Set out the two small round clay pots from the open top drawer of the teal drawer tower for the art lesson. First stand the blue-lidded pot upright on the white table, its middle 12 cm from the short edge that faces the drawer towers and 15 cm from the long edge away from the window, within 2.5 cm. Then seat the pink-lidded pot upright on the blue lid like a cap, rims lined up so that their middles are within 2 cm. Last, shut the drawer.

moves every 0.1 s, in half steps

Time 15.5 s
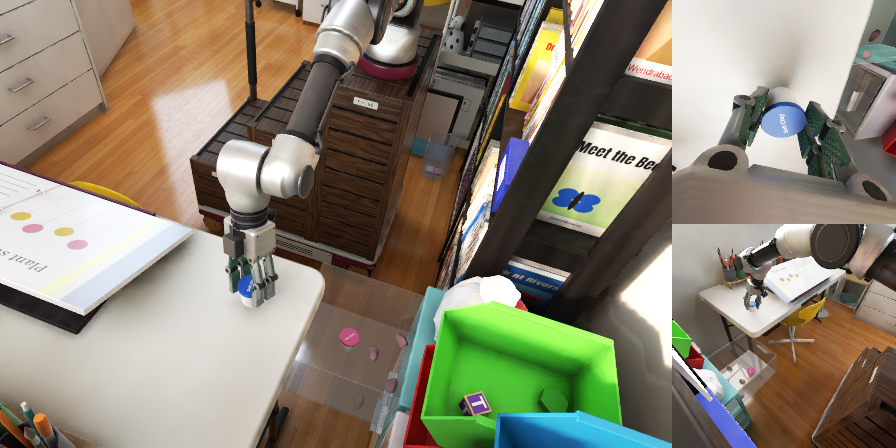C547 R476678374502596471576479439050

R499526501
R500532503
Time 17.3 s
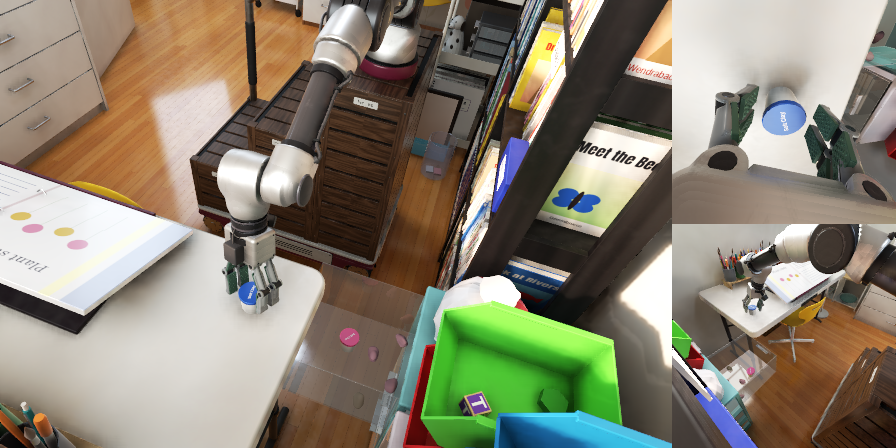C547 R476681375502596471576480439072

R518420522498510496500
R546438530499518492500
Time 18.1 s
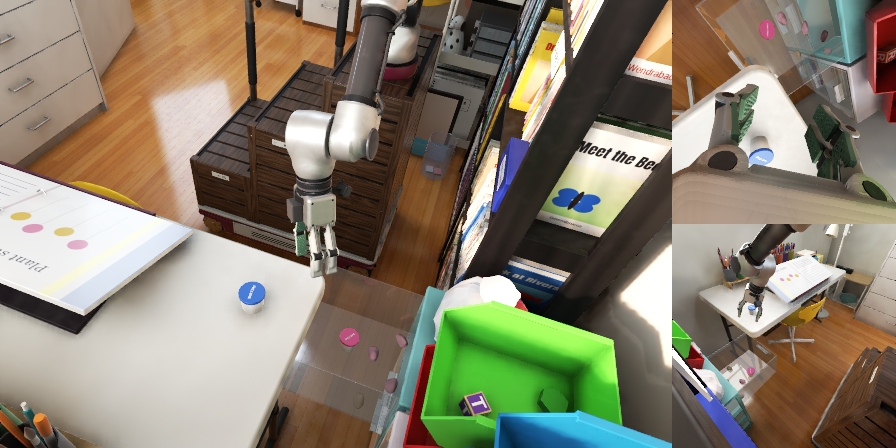C547 R509671389509595469532467411072

R603532538503548476500
R597546532503548476500
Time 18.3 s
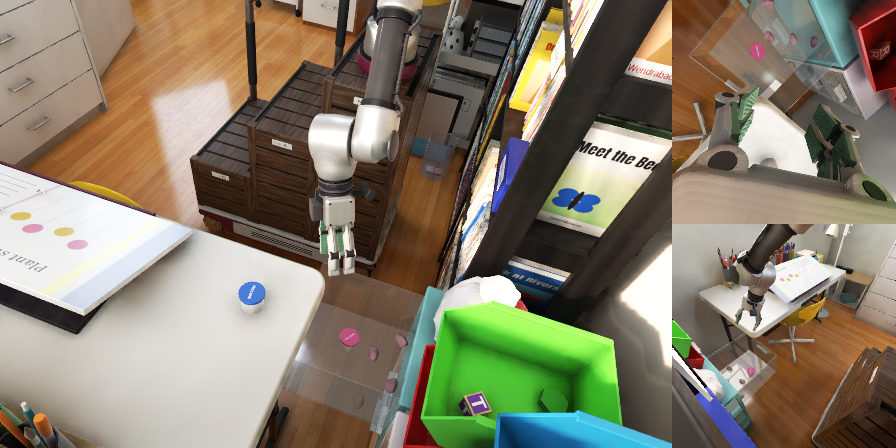C547 R519675393511594467513466407072

R582566522503546479500
R569584513503544479500
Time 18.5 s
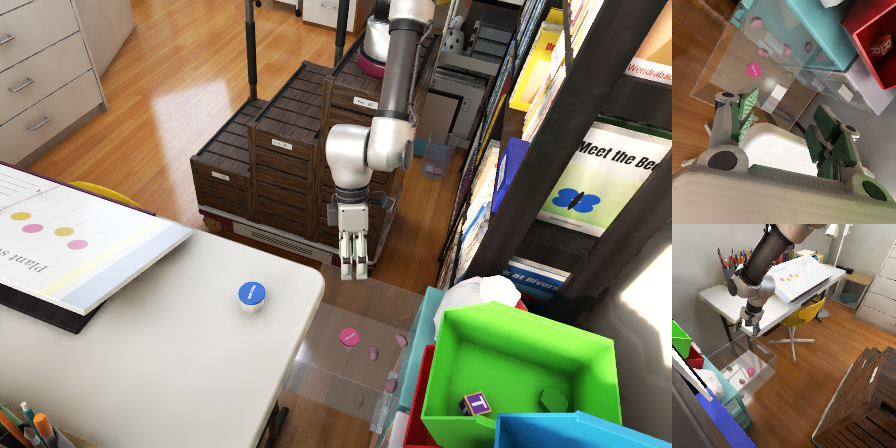C547 R527683394512594467495467406072

R553596504503542481500
R544602499502540483500
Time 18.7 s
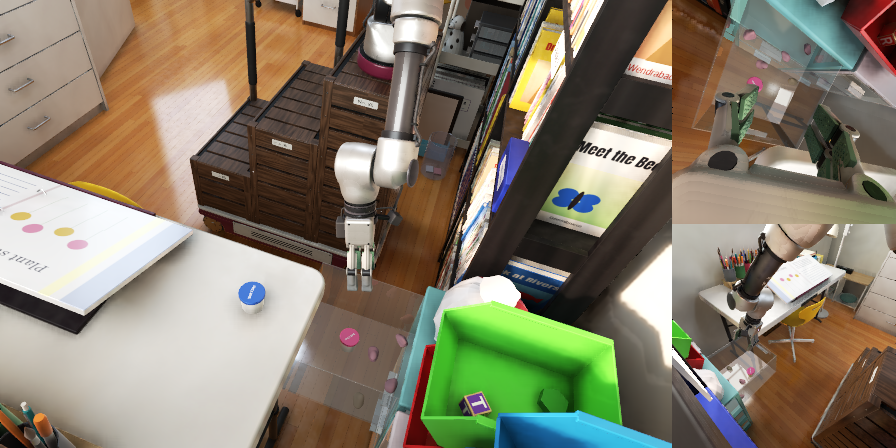C547 R533693395513593466479469407072

R535606496503536484500
R529608494503536484500
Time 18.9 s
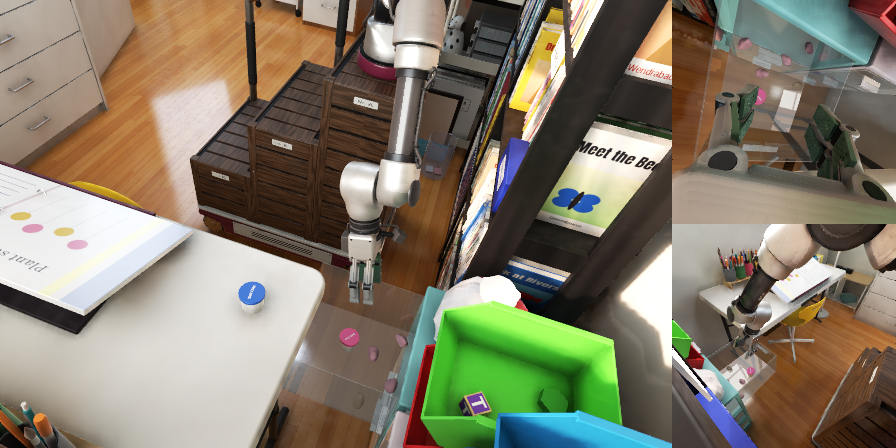C547 R536705394513593466466472410072

R524608494502536486500
R518610495502534486500
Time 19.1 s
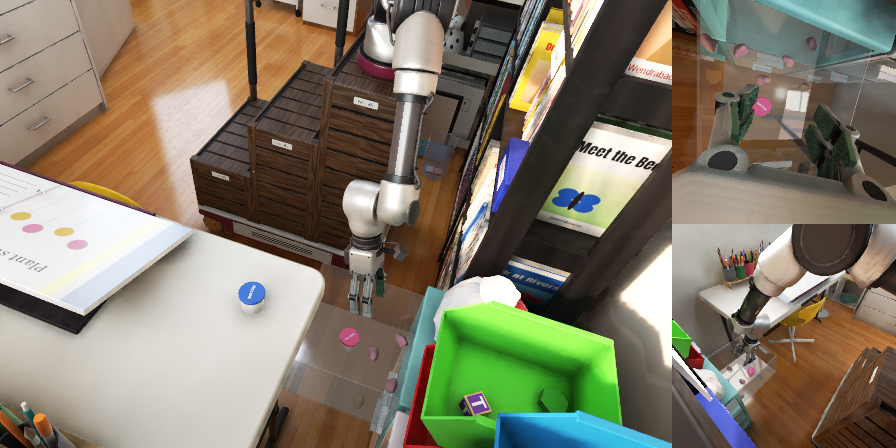C547 R539716394513593465453475415072

R510608498503530487500
R501606501505528486500
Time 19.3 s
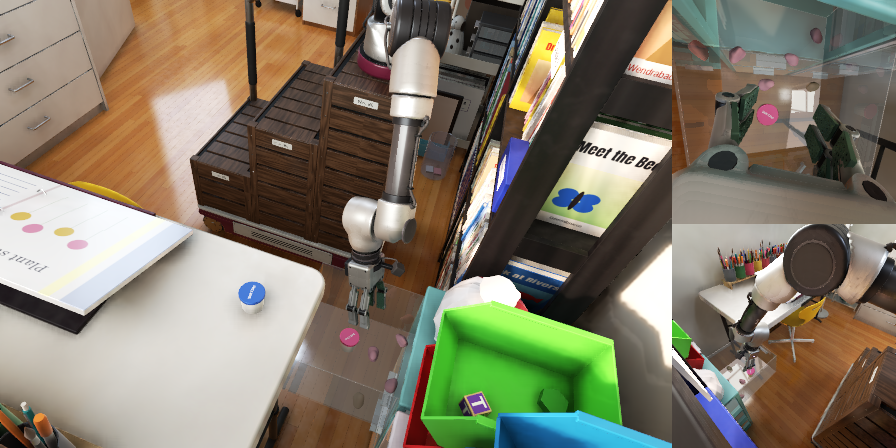C547 R540727393514593465443479421072

R492590506503522487500
R484568509504516490500
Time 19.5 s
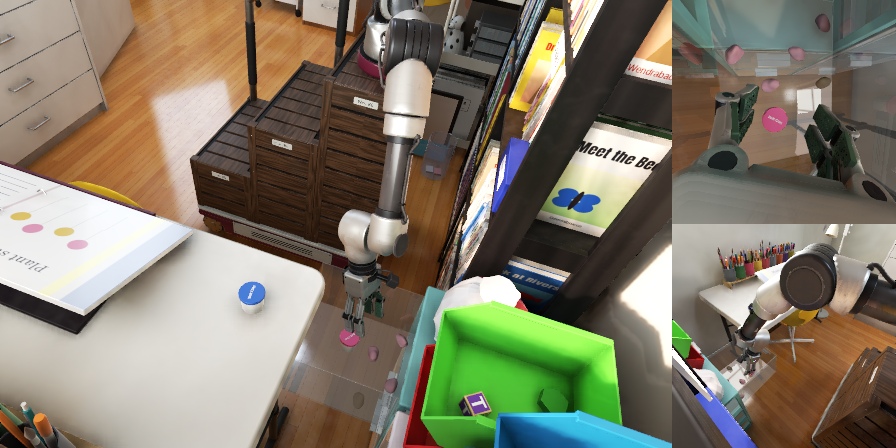C547 R539737394515593466436483425072

R486536506
hold
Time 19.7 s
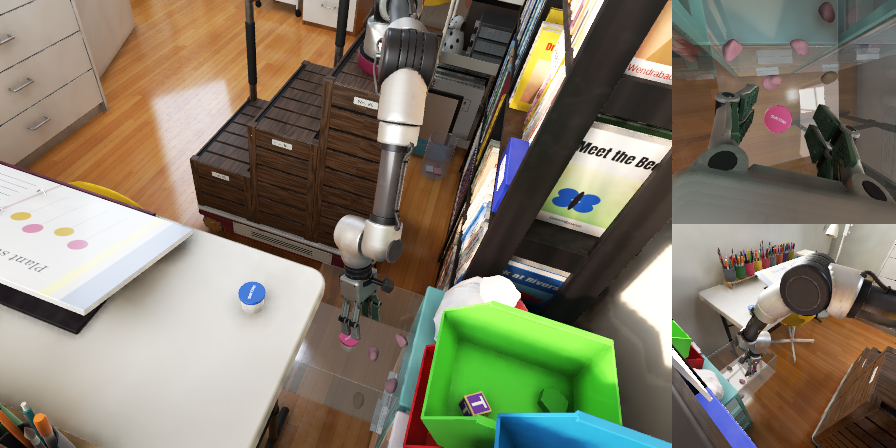C547 R538740395516593466434484426072

hold
hold
hold
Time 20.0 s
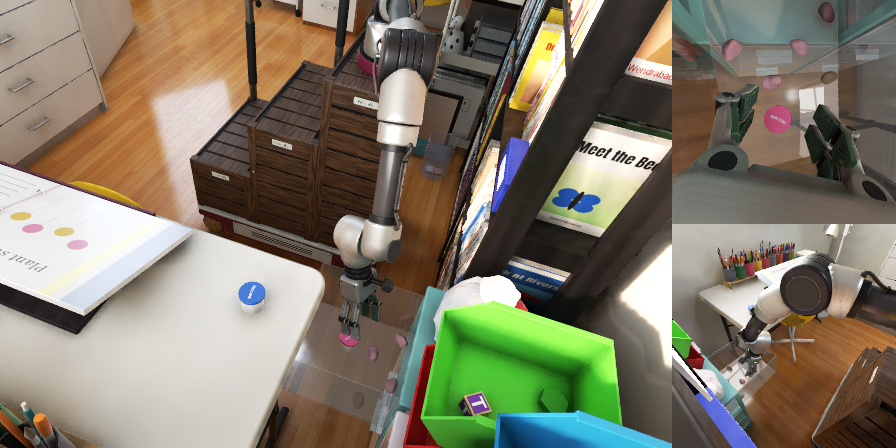C547 R538740395516593466435484426072

R499496501
hold
R493506502501504496500
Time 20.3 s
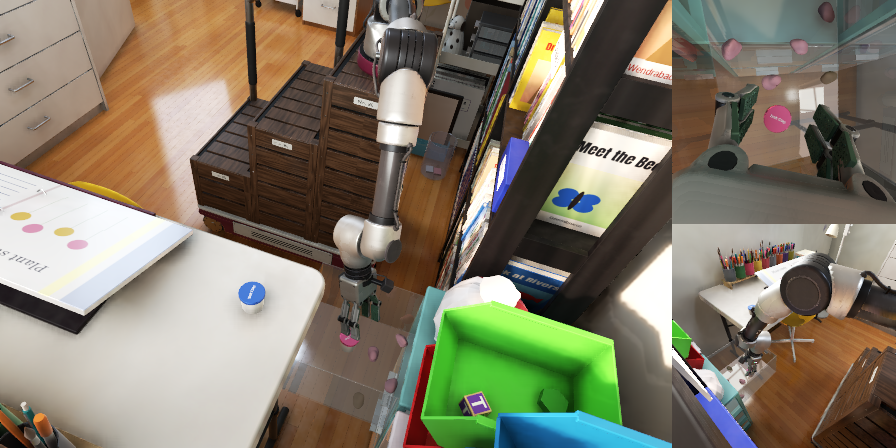C547 R538740395516593466434484426072

R483524504501508490500
R476544506502510486500
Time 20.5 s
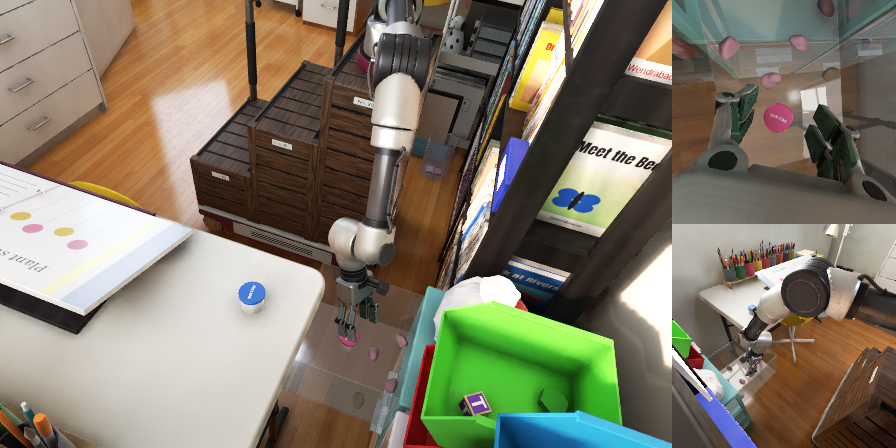C547 R536744395518592466431487428072

R474558509502512483500
R479560506502510486500
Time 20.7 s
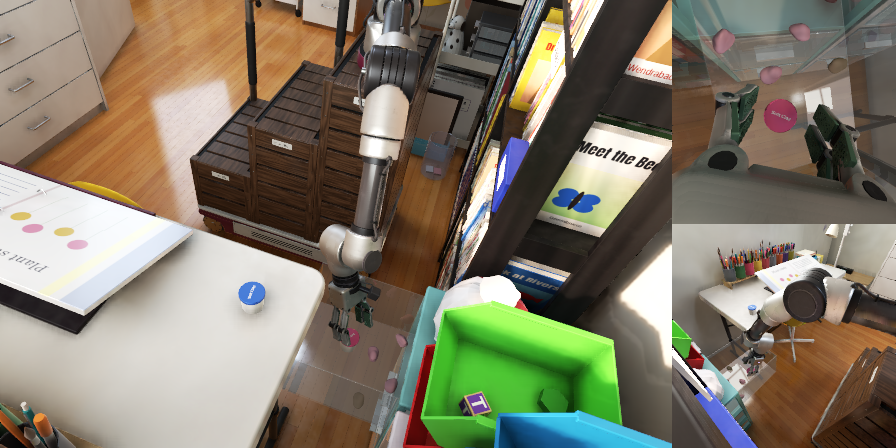C547 R533750396522592467428492431072

R490558499
R501548493
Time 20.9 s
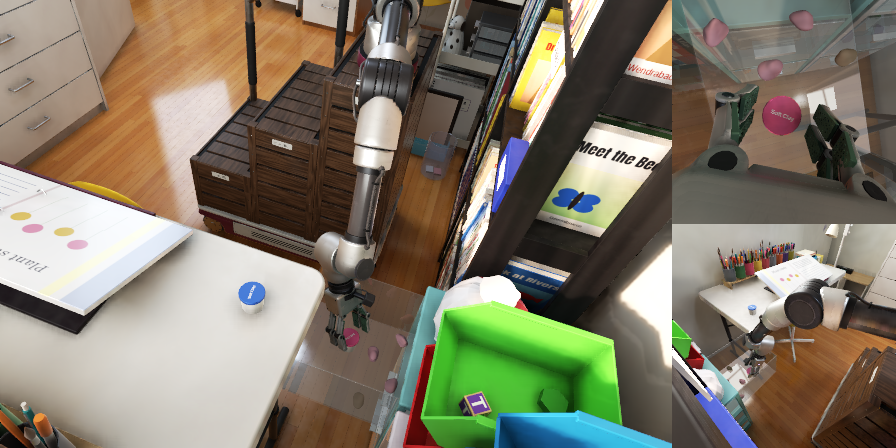C547 R533756395523591467427494432072

R504536493
R503522497
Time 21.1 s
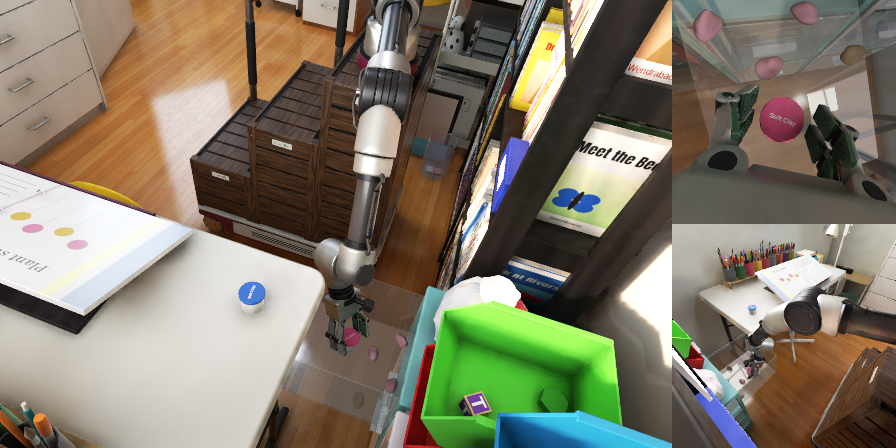C547 R533760394523591467427494432072

hold
R500498500
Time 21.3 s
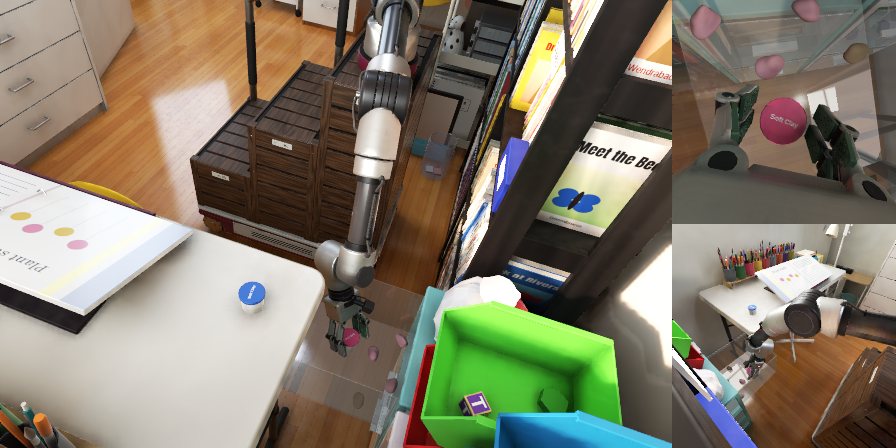C547 R533761394523591467427494432072

hold
R500496500499500499466
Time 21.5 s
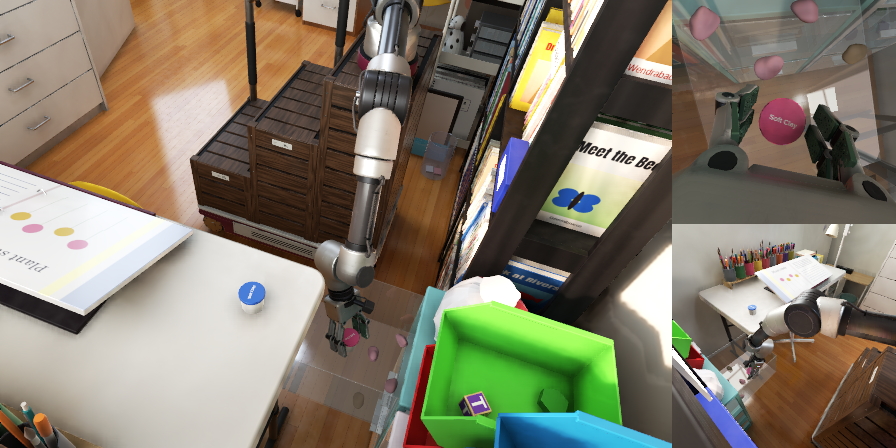C547 R533761394523591466427494432072

hold
R499496501500500500500
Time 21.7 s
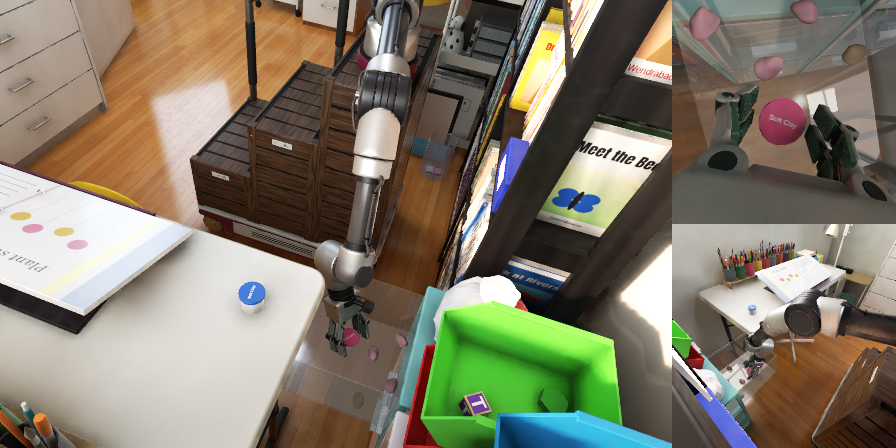C547 R533761394524591466427494432072

hold
hold
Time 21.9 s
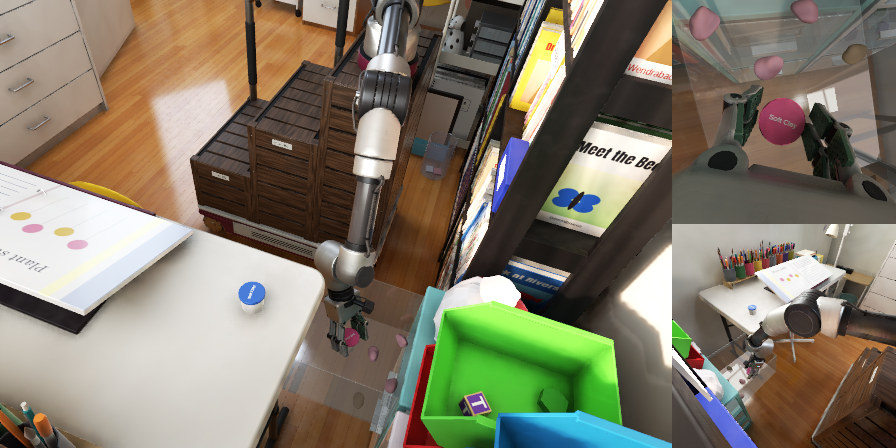C547 R533761394524591466427494432051

hold
hold
hold
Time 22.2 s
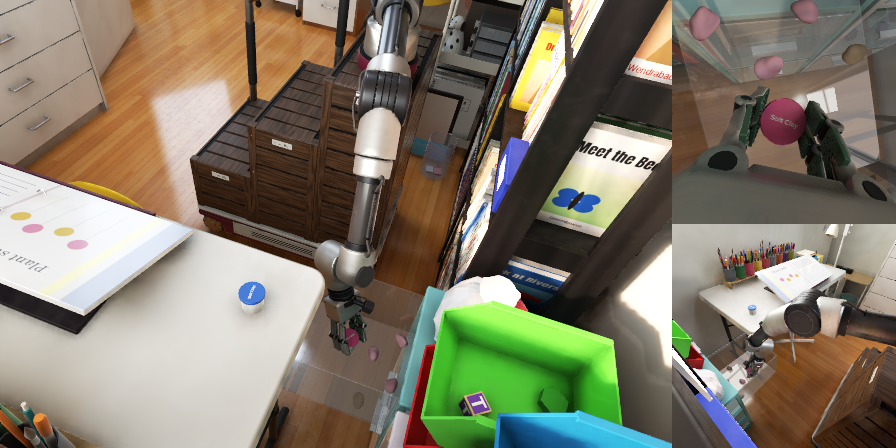C547 R533761394523591466427494432048

hold
hold
R499470507
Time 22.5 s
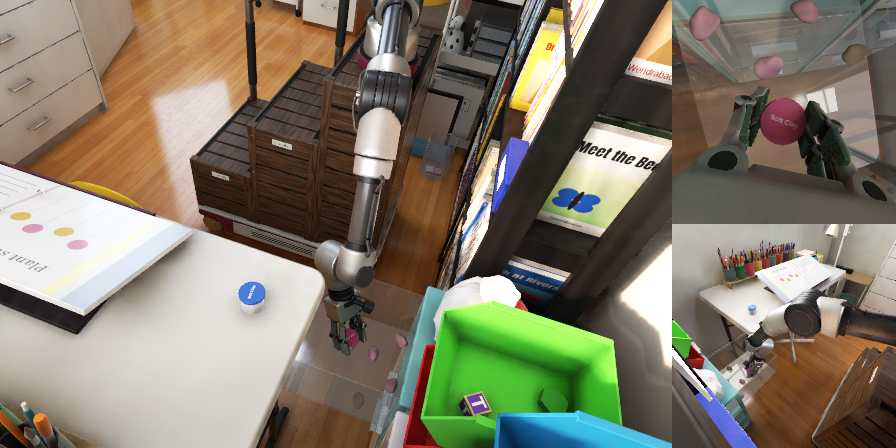C547 R533760394523591466427494432048

R499438510500502500500
R509408502499510501500
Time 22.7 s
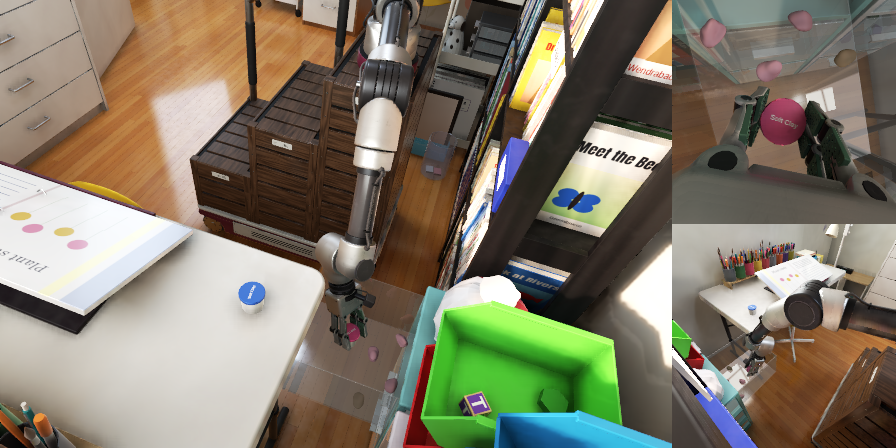C547 R533753395523591466426493433048

R524400497500516500500
R531390495500518500500
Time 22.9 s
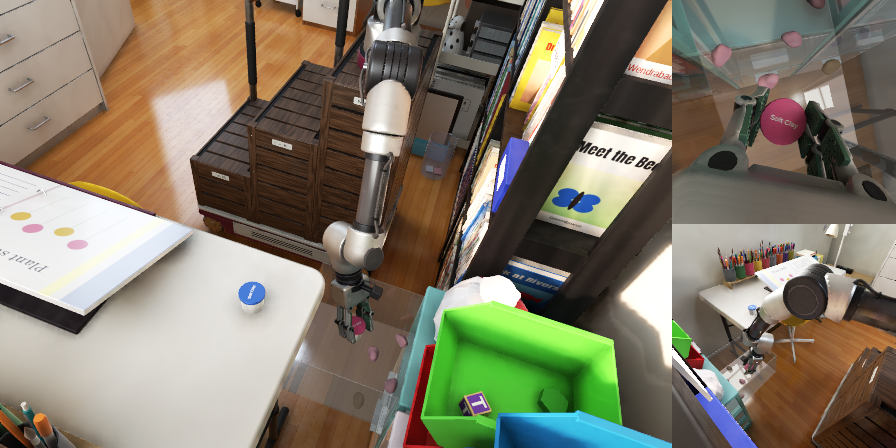C547 R536743394520591464422493438048

R528384501500514500500
R521380503
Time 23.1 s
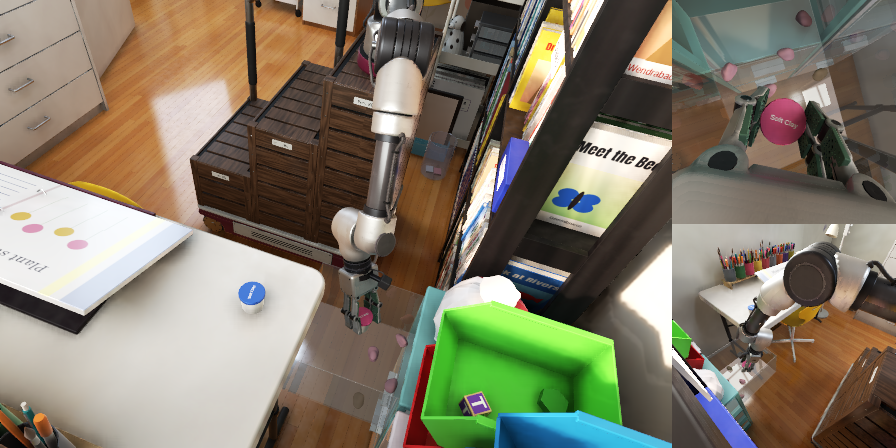C547 R539732394518591462419492442048

R514380502500498500500
R506380500501494499500
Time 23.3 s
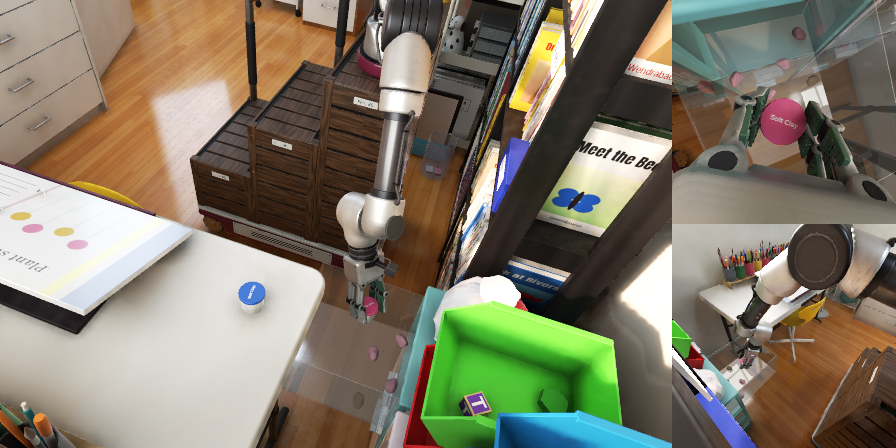C547 R540720394519591463420492441048

R499380499501492499500
R490380496501492499500
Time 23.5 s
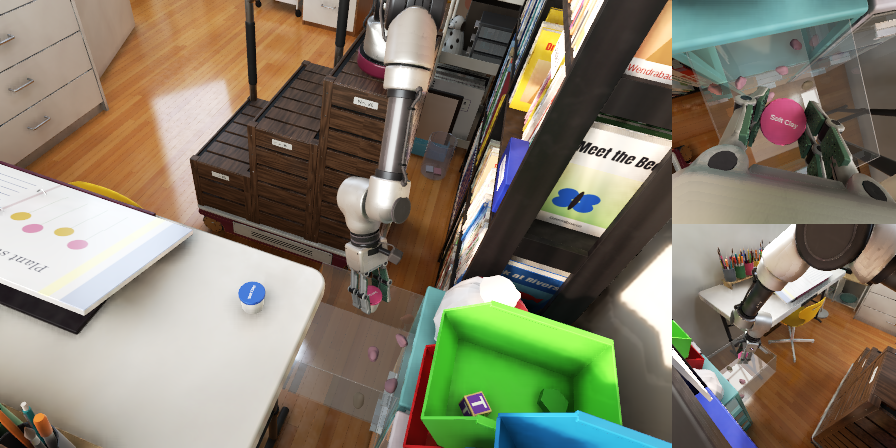C547 R540708394520591463421493438048

R483380495500490500500
R473384492500492500500
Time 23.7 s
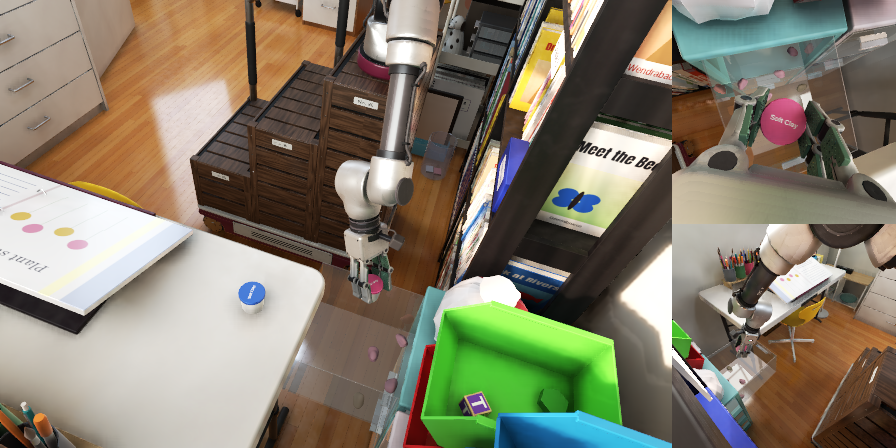C547 R538697393522591464424493436048

R460388488501494499500
R444396485501496499500
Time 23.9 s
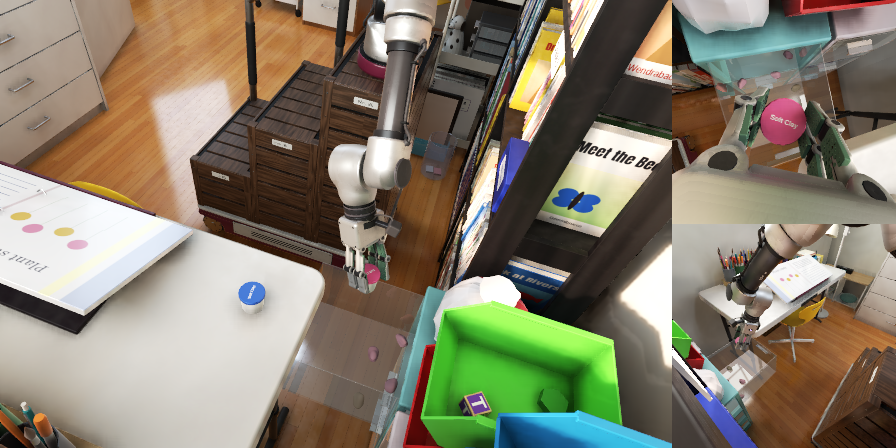C547 R534686391523591465425494435048

R431404484
R414420483
